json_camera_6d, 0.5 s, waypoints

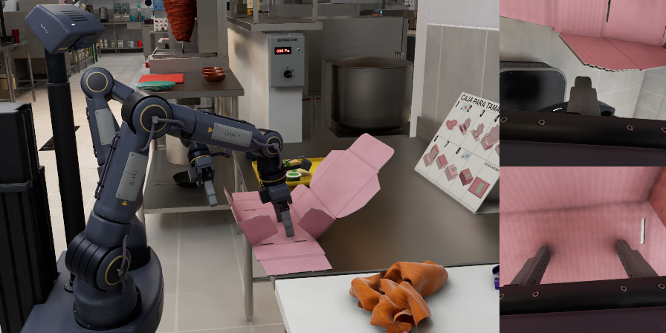R 91 149 1426, 23 92 31, 17 28 -95, 90. L -105 101 1591, 29 89 -36, 12 -40 -91, 0. Base. Camera 1366, -2 -96 -28
{"right": {"position": [0.091, 0.149, 1.426], "rotation": [0.957, -0.274, 0.095, 0.173, 0.277, -0.945], "gripper": 0.090}, "left": {"position": [-0.105, 0.101, 1.591], "rotation": [0.948, -0.226, 0.223, 0.117, -0.404, -0.907], "gripper": 0.000}, "base": [0.000, 0.000, 0.000]}

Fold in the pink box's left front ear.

{"right": {"position": [0.091, 0.157, 1.427], "rotation": [0.958, -0.270, 0.096, 0.172, 0.274, -0.946], "gripper": 0.090}, "left": {"position": [-0.082, 0.089, 1.605], "rotation": [0.948, -0.225, 0.225, 0.119, -0.405, -0.906], "gripper": 0.000}, "base": [0.000, 0.000, 0.000]}
